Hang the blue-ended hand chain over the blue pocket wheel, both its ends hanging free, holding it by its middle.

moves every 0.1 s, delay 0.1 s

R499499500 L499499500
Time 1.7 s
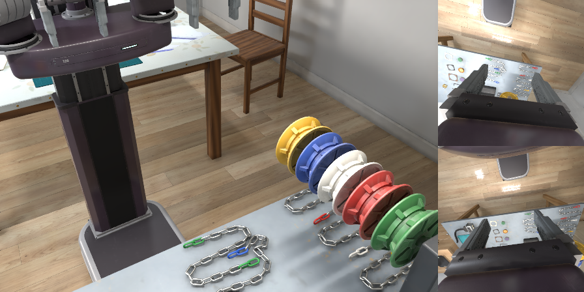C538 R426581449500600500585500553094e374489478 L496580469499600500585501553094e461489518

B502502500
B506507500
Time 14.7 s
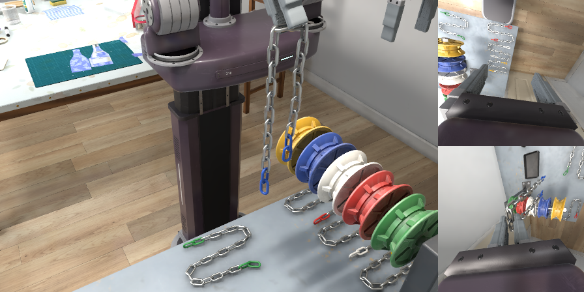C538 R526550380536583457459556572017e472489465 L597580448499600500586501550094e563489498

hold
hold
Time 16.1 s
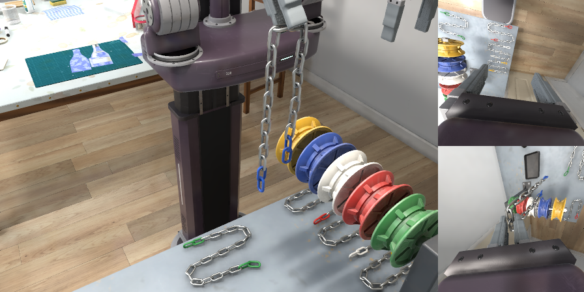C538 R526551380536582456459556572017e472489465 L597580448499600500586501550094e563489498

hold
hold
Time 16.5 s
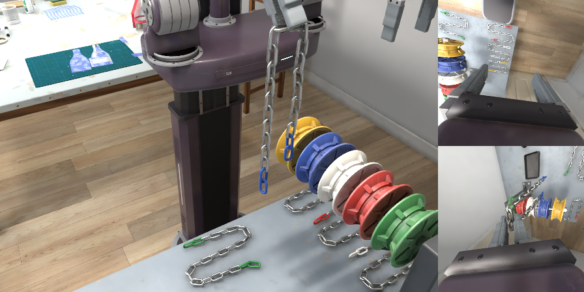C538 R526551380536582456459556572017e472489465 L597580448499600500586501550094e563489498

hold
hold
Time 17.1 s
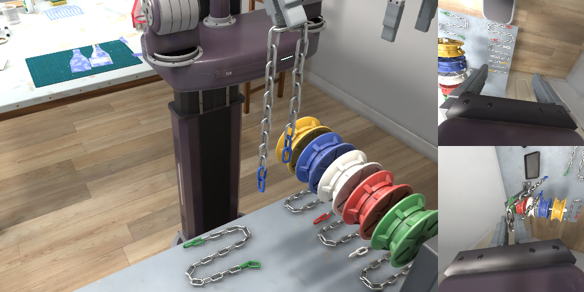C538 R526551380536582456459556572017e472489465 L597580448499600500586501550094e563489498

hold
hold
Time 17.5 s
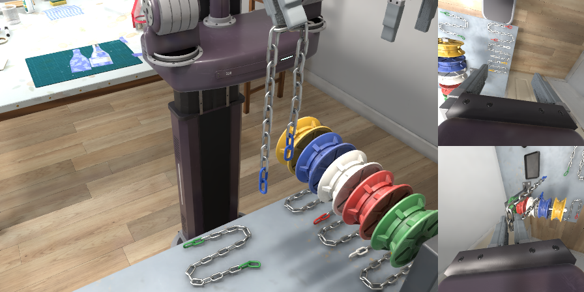C538 R526551380536582456459556572017e472489465 L597580448499600500586501550094e563489498

hold
hold
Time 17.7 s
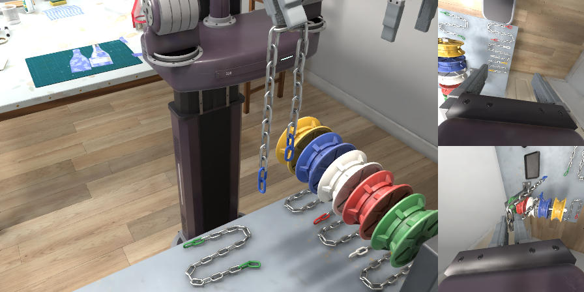C538 R526551380536582456459556572017e472489465 L597580448499600500586501550094e563489498

hold
hold
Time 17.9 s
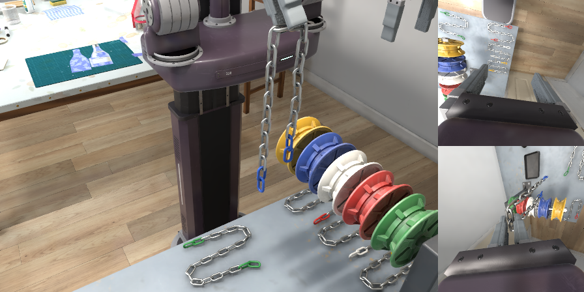C538 R526551380536582456459556572017e472489465 L597580448499600500586501550094e563489498

hold
hold
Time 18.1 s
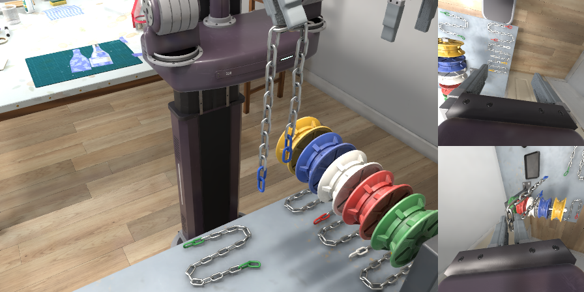C538 R526551380536582456459556572017e472489465 L597580448499600500586501550094e563489498

hold
hold
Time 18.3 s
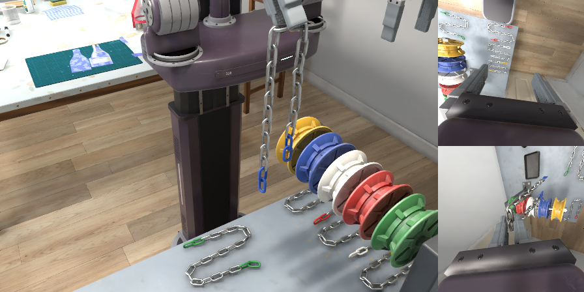C538 R526551380536582456459556572017e472489465 L597580448499600500586501550094e563489498

hold
hold
R501498503
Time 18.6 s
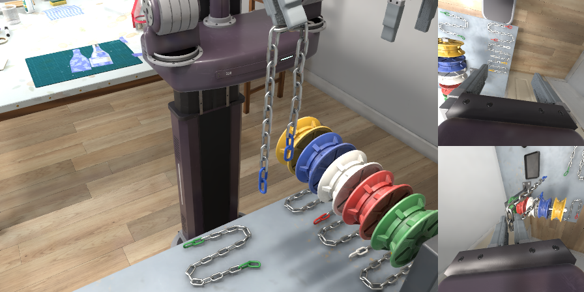C538 R526551380536582456459556572017e472489465 L597580448499600500586501550094e563489498

R504498504
R507499506
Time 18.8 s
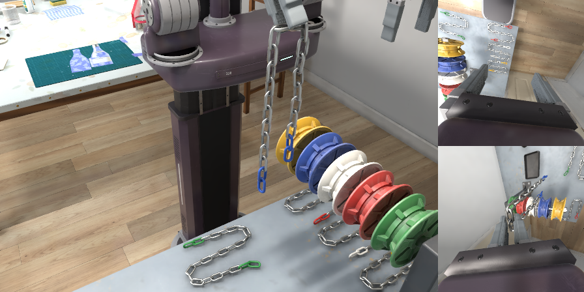C538 R527550380536582456459556572017e472489465 L597580448499600500586501550094e563489498

R510499508
R514498510
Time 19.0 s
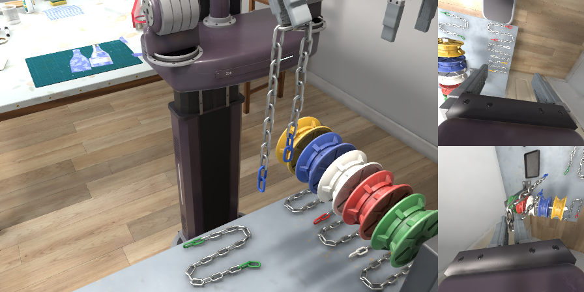C538 R528551381536582456459556572017e472489465 L597580448499600500586501550094e563489498

R518498512
R522498514
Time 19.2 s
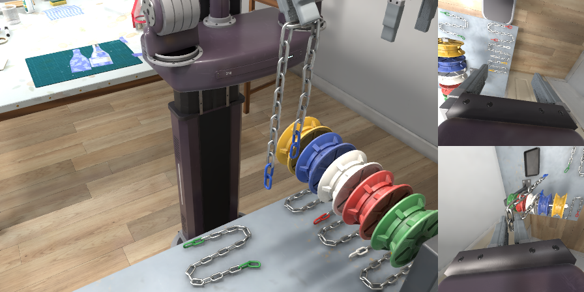C538 R533550384536582456459556572017e472489465 L597580448499600500586501550094e563489498

R524498515
R526498516
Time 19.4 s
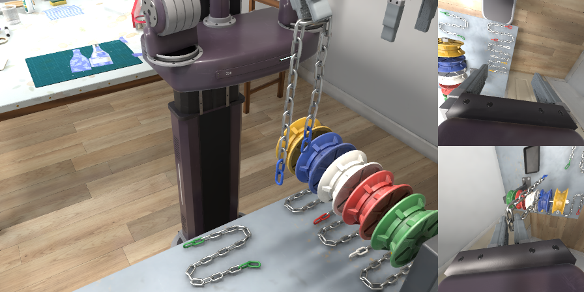C538 R537550386536582456459556572017e472489464 L597580448499600500586501550094e563489498

R527499517
R526501517
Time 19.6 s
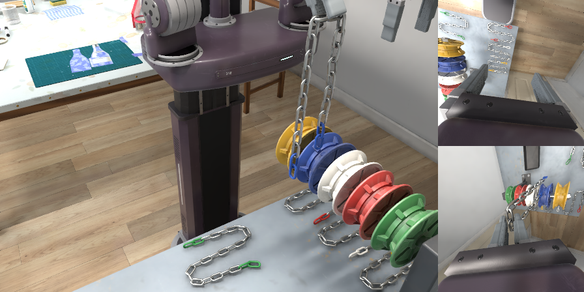C538 R543550390536582456459556572017e473489463 L597580448499600500586501550094e563489498

R524503516
R522505515
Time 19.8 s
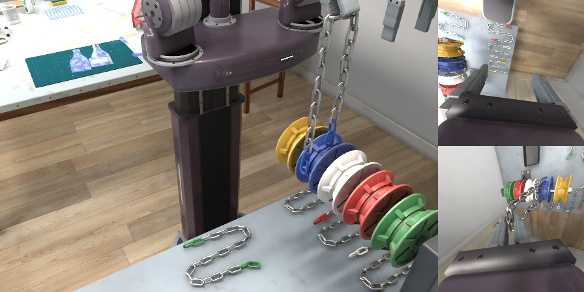C538 R549551393535582456459556572017e474489462 L597581448499600500586501550094e563489498

R520509513
R516515510502500500500
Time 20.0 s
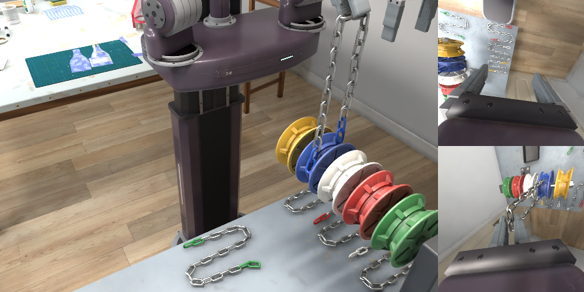C538 R554553396536582456459556572017e476489460 L597581448499600500586501550094e563489498

R511520508503500500500
R506524505504499501500e514498491 Le500500500
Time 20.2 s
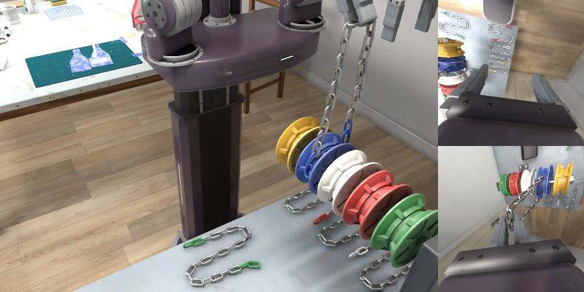C538 R557557398535583457459555573017e479490459 L597580449499600500586501550094e563489498

R501528502505499503500
R498533500507500504500
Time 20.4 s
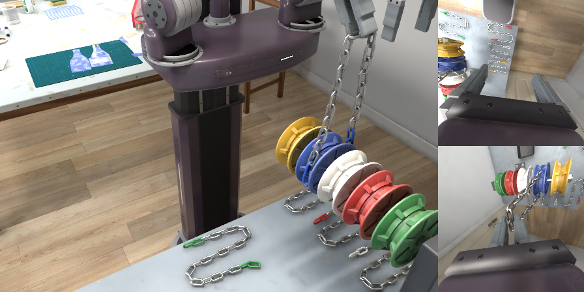C538 R558563399534585460458552574017e482489457 L597580448499600500586501550094e563489498

R495535499509500505500
R493538499511500506500
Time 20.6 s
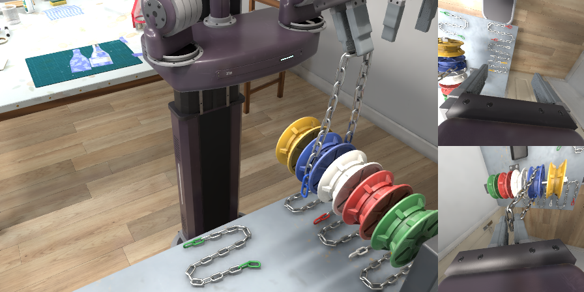C538 R558570398531588465456546577017e486490454 L597580448499600500586501550094e563489499

R493539499512500507500
R496539500512500507500
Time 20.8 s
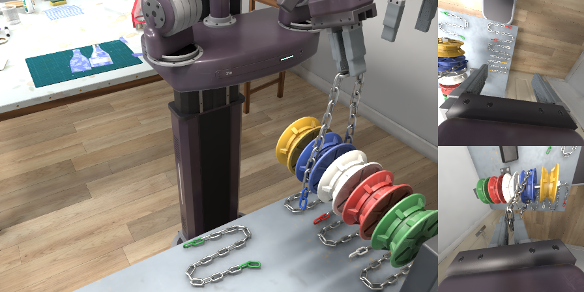C538 R556579398527593474454536581017e490491450 L597580448499600500586501550094e563489499

R499539501512500506500
R501537502512500506500
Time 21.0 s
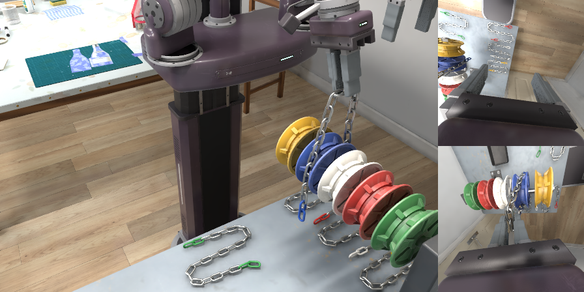C538 R556591398520597485452523585017e499495442 L597581448499600500586501550094e563489499

R502535504511500506500
R502530504509500505500
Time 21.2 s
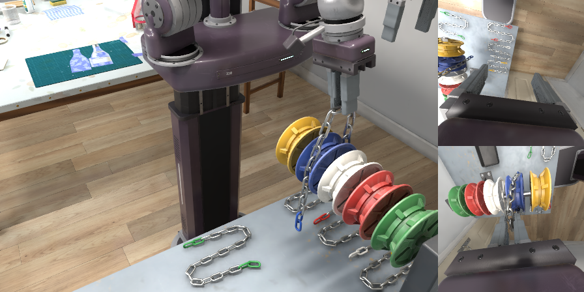C538 R557597398516598492451516586017e502497439 L597581448499600500586501550094e563489499

R503525504508500504500
R503518504506500503500
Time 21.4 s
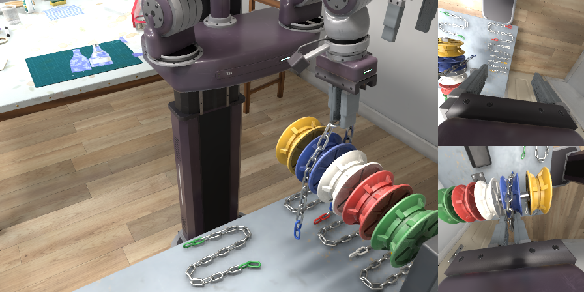C538 R558605399511599500451506587017e509503433 L597581448499600500586501550094e563489499

R502513503504500502500
R501508503503500501500
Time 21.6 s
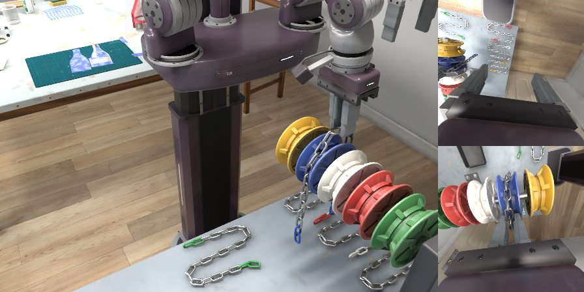C538 R558608399510599502450503587017e510504432 L597581448499600500586501550094e563489499

R500504502502500501500
R499501501
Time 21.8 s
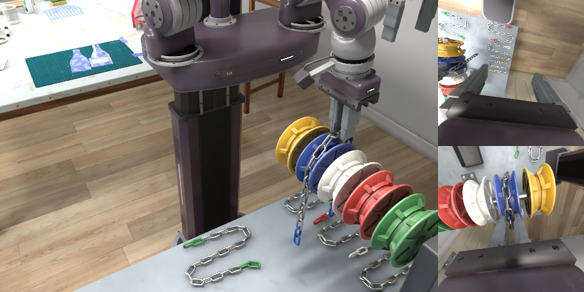C538 R559609400509599505451500587017e512506431 L597581448499600500586501550094e563489499

hold
hold
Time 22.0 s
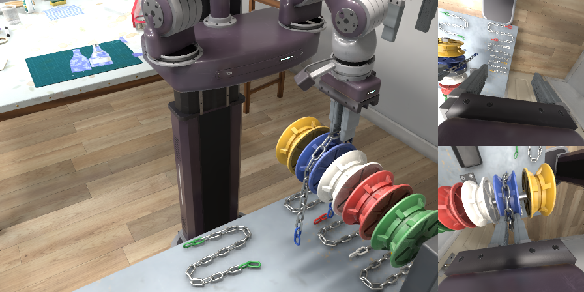C538 R558610400508600505450500587017e512507430 L597581448499600500586501550094e563489499

hold
hold
hold
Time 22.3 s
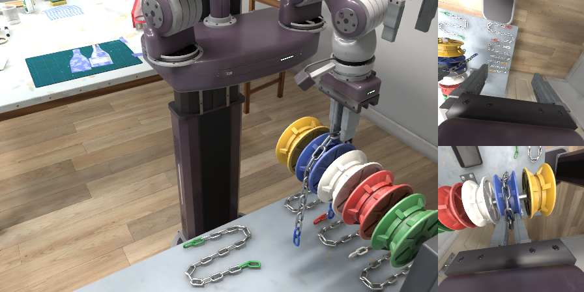C538 R558610400508600505450500587017e512507430 L597581448499600500586501550094e563489499

hold
hold
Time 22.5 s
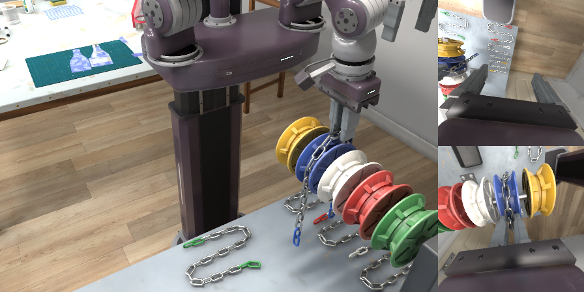C538 R558610400508600505450500587017e512507430 L597581448499600500586501550094e563489499

hold
hold
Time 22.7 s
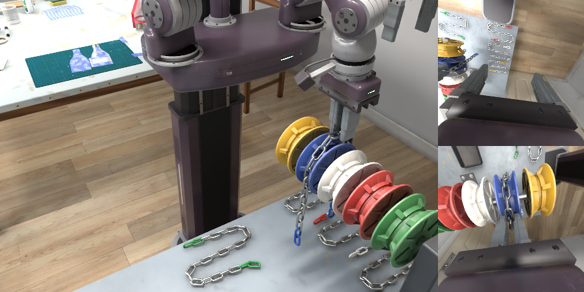C538 R558610400508600505450500587017e512507430 L597581448499600500586501550094e563489499

hold
hold
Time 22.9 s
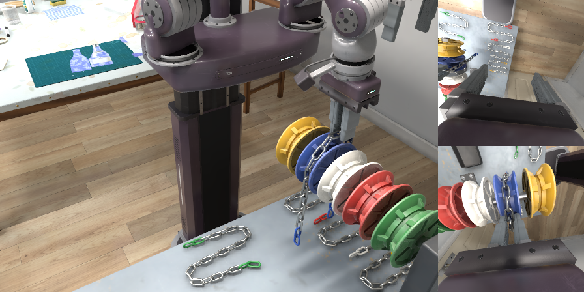C538 R558610400508600505450500587017e512507430 L597581448499600500586501550094e563489499

R499499501500501500519
hold
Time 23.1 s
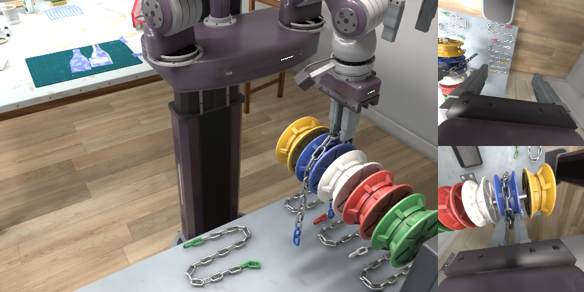C538 R558610400508600505451500587017e512507430 L597581448499600500586501550094e563489499

hold
hold
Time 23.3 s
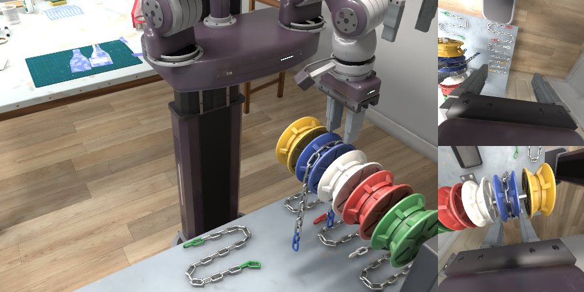C538 R559610400508600505451500587036e512507430 L597581448499600500586501550094e563489499

R499499500500500500503
R499491500500500499500
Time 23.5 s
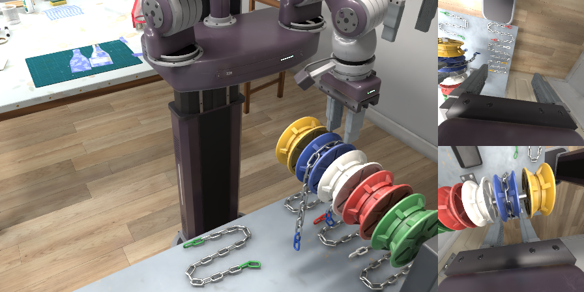C538 R559610400508600505451500587039e512507430 L597581449499600500586501550094e563489499

R498480501499500499528
R493468506
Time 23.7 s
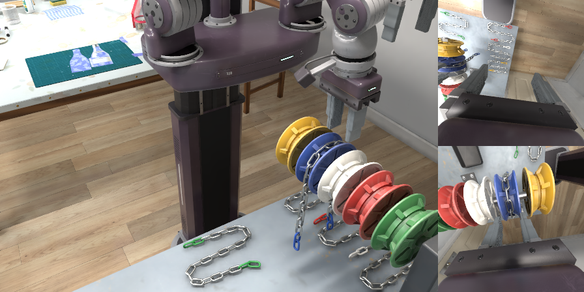C538 R559607400509599505451500587053e512506431 L597581448499600500586501550094e563489499

R487460512498500499527
R481458517
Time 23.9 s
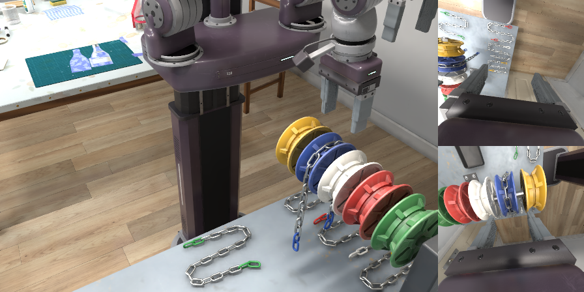C538 R556597402510599503451503587094e505500436 L597581448499600500586501550094e563489499

R476461521499499499500
R478468520499499500500
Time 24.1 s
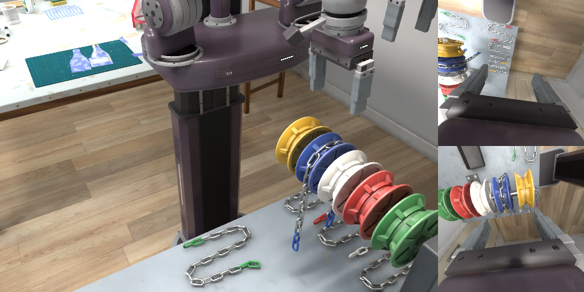C538 R553591405511599502451504587094e502497439 L597581449499600500586501550094e563489499

R483476515499500500500
R491487509
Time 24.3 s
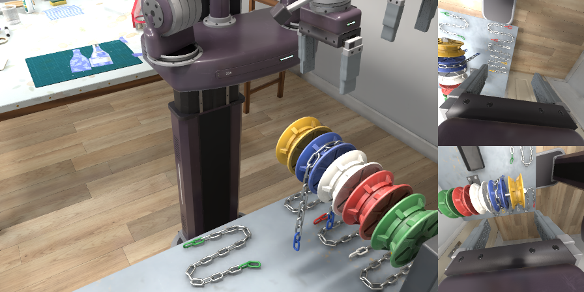C538 R548584409512599501451505587094e495494445 L597580449499600500586501551094e563489499

R497495504
R499499501
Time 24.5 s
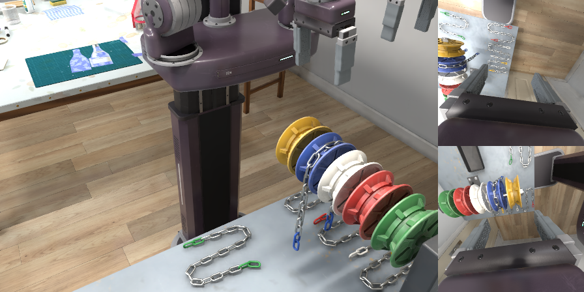C538 R547582410512599500451506587094e492492448 L597580449499600500586501550094e563489498

hold
hold
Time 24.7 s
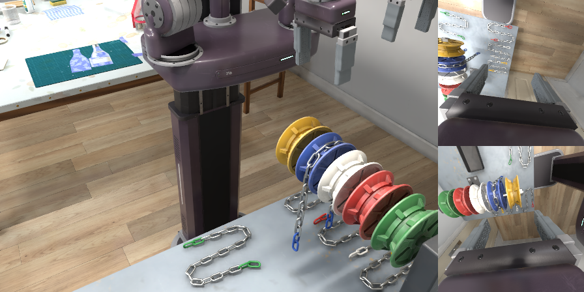C538 R547582410511599501451505587094e492492448 L597581448499600500586501550094e563489498

hold
hold
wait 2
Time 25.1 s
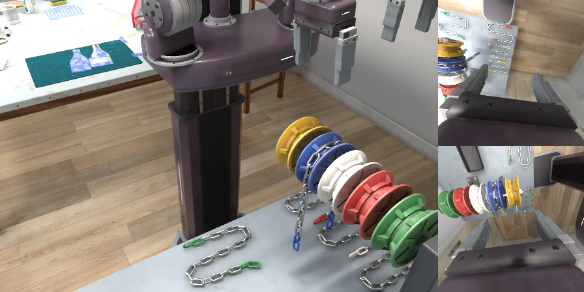C538 R547582410511599501451505587094e492492448 L597580448499600500586501550094e563489498

hold
hold
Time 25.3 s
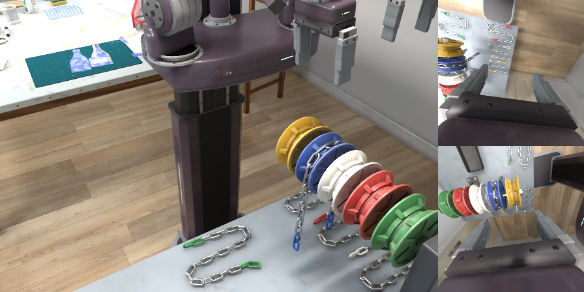C538 R547582410511599501451505587094e492492448 L597581448499600500586501550094e563489498

hold
hold
